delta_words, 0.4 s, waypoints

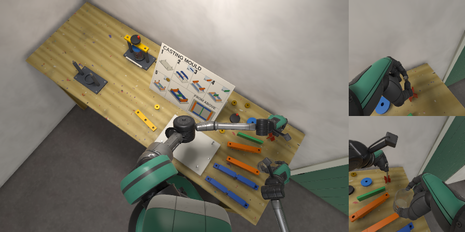R 421 1065 140, -12 92 37, 96 0 29, 34, tips 15 12 125, 15 77 125, 6 45 63, -10 43 56, -22 42 51. L 523 1143 314, 39 89 -24, -62 6 -78, 0, tips 18 -35 106, 19 -56 108, 6 -44 71, -10 -40 62, -21 -39 56. Base. Camera 1282, 0 95 33, 100 0 0

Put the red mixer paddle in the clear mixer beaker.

R right 0 close 15t501514499i501486498m500500500r500500500l500500500 L left 11 up 39 near 2t500494497i501504497m500500496r500500497l500500497
